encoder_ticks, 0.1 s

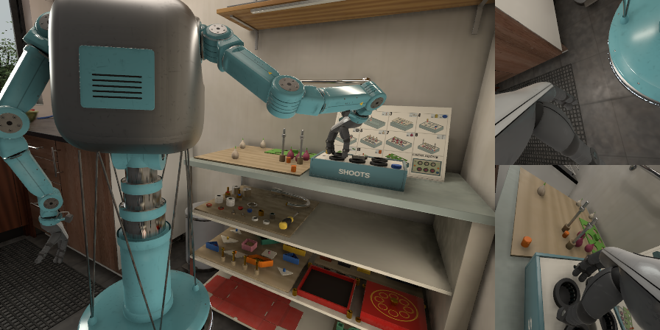R joints -39 34 86 70 86 -95 -85, 41 -673 851, 0 0 -100, 98 21 0, 58, tips 15 10 124, 24 83 125, 6 84 126. L joints -17 27 -38 58 -10 -25 49, 28 340 444, -54 17 -83, -84 -1 54, 96, tips 15 12 123, 21 -106 124, 4 -106 125. Torso joints 293. Base. Camera -840 -263 1007, 97 -9 -23, -9 -100 4
1606,2436,3027,2850,3031,966,1082,58,15,10,124,24,83,125,6,84,126,1858,2358,1621,2711,1932,1759,2608,96,15,12,123,21,-106,124,4,-106,125,293,0,0,2048

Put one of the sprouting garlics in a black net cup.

1604,2437,3030,2853,3033,963,1085,56,15,10,124,24,83,125,6,82,125,1858,2358,1621,2711,1932,1759,2608,96,15,12,123,21,-106,124,4,-106,125,293,0,0,2048
